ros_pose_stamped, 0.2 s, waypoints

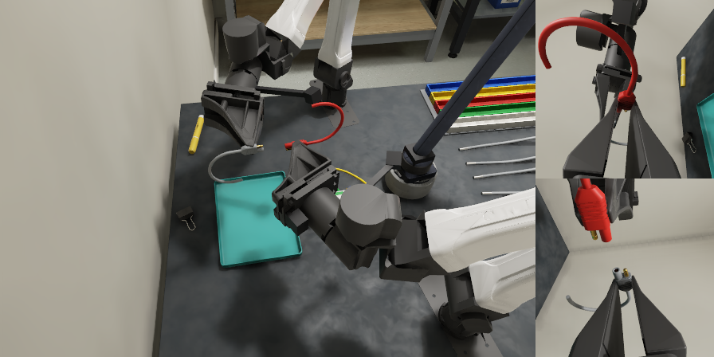R 345 18 249, 42 91 -1, -7 4 100, 16. L 273 43 239, 34 -94 1, -4 -3 -100, 16. Camera 413 436 700, -13 -60 -79, -96 26 -4
right_pose: {position: {x: 0.3452, y: 0.0181, z: 0.2491}, orientation: {x: 0.126, y: 0.701, z: 0.680, w: 0.178}}
right_gripper: {position: 0.0158}
left_pose: {position: {x: 0.2727, y: 0.0430, z: 0.2389}, orientation: {x: -0.141, y: 0.688, z: -0.703, w: 0.106}}
left_gripper: {position: 0.0159}

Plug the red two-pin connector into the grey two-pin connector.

right_gripper: {position: 0.0058}
left_pose: {position: {x: 0.2731, y: 0.0429, z: 0.2392}, orientation: {x: -0.140, y: 0.688, z: -0.704, w: 0.107}}
left_gripper: {position: 0.0059}
